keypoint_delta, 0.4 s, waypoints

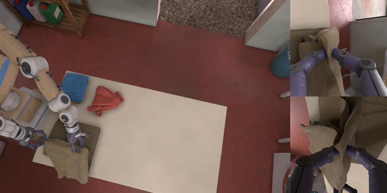R -546 1089 54, 27 94 -21, 23 15 96, 3, tips 0 -4 144, 0 16 144. L -346 1082 3, 4 69 -72, -17 -71 -68, 1, tips 0 -4 143, 0 -22 145. Base. Camera 1263, 0 96 27, 100 0 0

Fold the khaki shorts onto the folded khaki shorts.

R504522514501502509499499500t500525484i500464479 L503527518501501502499495495t500478484i500538480 B500500500
